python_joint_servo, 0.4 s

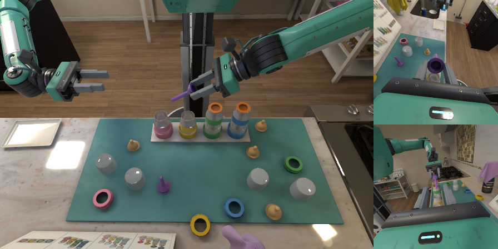R joints 28 72 -47 104 -14 64 -104, 479 -272 295, 0 100 -1, 100 0 0, 40. L joints 93 39 -116 119 -65 13 -40, 467 -19 251, 0 -84 -54, -100 0 0, 41. Torso joints 856. Base. Camera 905 -28 668, -60 -3 -80, -2 100 -2
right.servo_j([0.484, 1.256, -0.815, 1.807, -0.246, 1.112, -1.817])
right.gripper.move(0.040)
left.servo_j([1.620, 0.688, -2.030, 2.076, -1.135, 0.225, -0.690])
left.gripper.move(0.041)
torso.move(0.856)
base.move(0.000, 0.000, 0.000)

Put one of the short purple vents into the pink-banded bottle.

right.servo_j([0.473, 1.276, -0.803, 1.777, -0.228, 1.160, -1.831])
left.servo_j([2.024, 0.266, -2.400, 2.048, -1.213, 0.084, -0.238])
left.gripper.move(0.034)
